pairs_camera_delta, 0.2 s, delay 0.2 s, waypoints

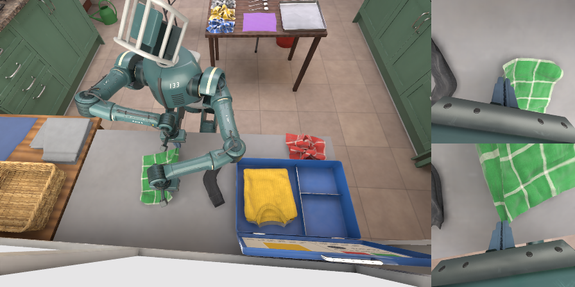R -189 10 977, 5 46 88, -100 -3 8, 2. L -202 209 876, 4 46 89, -100 -3 6, 2. Base. Camera 1725, -5 -46 -89

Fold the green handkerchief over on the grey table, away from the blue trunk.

R: position x=+42 y=+13 z=+21 rotation rx=-0.1 ry=+0.1 rz=+0.0 grip=+1 | L: position x=+42 y=+13 z=+22 rotation rx=-0.1 ry=-2.3 rz=+1.3 grip=-2 | base forward=+0 left=+1 turn_left=+0.0
